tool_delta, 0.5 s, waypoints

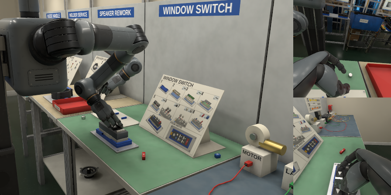R -122 434 1152, 50 81 30, 38 10 -92, 10, tips 18 29 123, 25 66 125, 6 45 63, -14 43 57. L -223 357 1452, -45 73 50, 65 -11 75, 15, tips 17 -25 123, 25 -68 125, 6 -44 75, -13 -41 66. Base. Camera 521, 0 26 97, 100 -2 0

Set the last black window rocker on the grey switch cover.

R500500500500500500507t500494500i500504499m500500500r500500500 L500500500500500500501t500500500i500499500m500500500r500500500 B500500500
